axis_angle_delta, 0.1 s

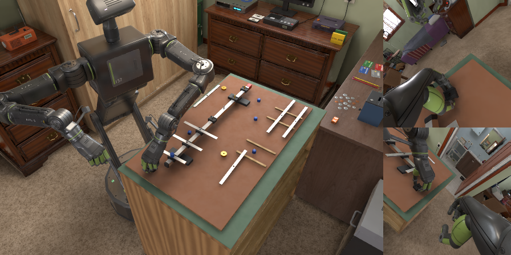R 403 -311 1012, 0 0 -100, 90 43 0, 15, tips 18 26 107, 17 68 107, 6 43 74, -10 40 66, -21 39 60. L 460 -122 890, 0 0 -100, -20 98 0, 26, tips 15 -24 124, 24 -65 125, 6 -67 125, -10 -40 66, -22 -39 60. Base. Camera 1237 -466 1926, -58 42 -70, 61 79 -3

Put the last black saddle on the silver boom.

right position: 0.0 0.0 0.0; gripper: 1.5; thumb: 0.0 0.0 0.1; index: 0.0 0.0 0.0; middle: 0.0 0.0 0.0; ring: 0.0 0.0 -0.1; little: 0.1 0.0 0.0
left position: 0.0 0.0 0.0; rotation: 0.14 0.15 0.98 0.5; gripper: 1.1; thumb: 0.0 0.1 0.0; index: -0.1 0.0 0.0; middle: 0.0 0.5 0.0; ring: 0.0 0.0 -0.1; little: 0.1 0.0 -0.1
base: 0.0 0.0 0.0
